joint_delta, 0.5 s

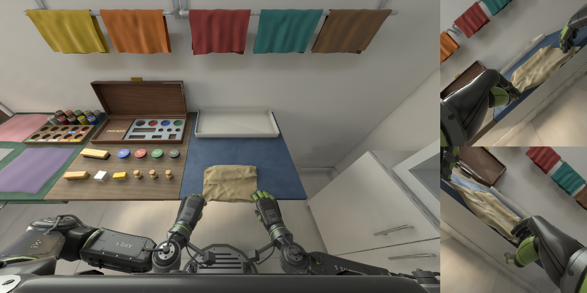R joints -2 53 -68 127 -58 -58 94, 317 -144 796, 53 11 -84, 82 17 54, 49, tips 15 16 124, 21 79 126, 4 80 125, -12 79 121, -27 82 109. L joints 31 43 -103 133 -45 -83 90, 306 68 829, 48 -12 -87, -84 23 -50, 0, tips 15 -47 124, 24 -49 125, 5 -45 125, -13 -47 122, -28 -49 109. Torso joints 438. Base. Head 0 49. Camera 98 0 1404, 66 0 -75, 0 -100 0

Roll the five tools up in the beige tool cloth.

R483484502455380506582488t500506500i500492500m500493500r500492500l500491500 L500500500500500500500501t502481492i495512495m500504498r500500500l500500500
